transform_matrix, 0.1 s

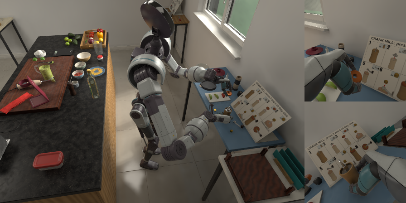R 646 -15 911, 37 80 -48, 91 -42 -1, 28, tips 21 24 153, 22 89 154, 9 56 79. L 658 164 1009, 50 -34 -79, -56 -83 0, 31, tips 21 -23 153, 22 -92 154, 9 -56 78. Base. Camera 217 -1126 2036, -12 71 -69, 99 17 0
right matrix: 0.207 0.907 0.367 0.646 0.432 -0.421 0.798 -0.015 0.878 -0.006 -0.478 0.911; gripper: 0.028; thumb: 0.021 0.024 0.153; index: 0.022 0.089 0.154; middle: 0.009 0.056 0.079
left matrix: 0.656 -0.563 0.503 0.658 -0.447 -0.827 -0.342 0.164 0.608 0.000 -0.794 1.009; gripper: 0.031; thumb: 0.021 -0.023 0.153; index: 0.022 -0.092 0.154; middle: 0.009 -0.056 0.078
base: 0.000 0.000 0.000

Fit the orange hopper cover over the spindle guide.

right matrix: 0.206 0.907 0.367 0.646 0.432 -0.421 0.797 -0.015 0.878 -0.005 -0.479 0.911; gripper: 0.013; thumb: 0.023 0.048 0.148; index: 0.026 0.065 0.149
left matrix: 0.563 -0.704 0.433 0.640 -0.553 -0.710 -0.435 0.115 0.614 0.005 -0.790 1.026; gripper: 0.016; thumb: 0.024 -0.047 0.148; index: 0.025 -0.069 0.149
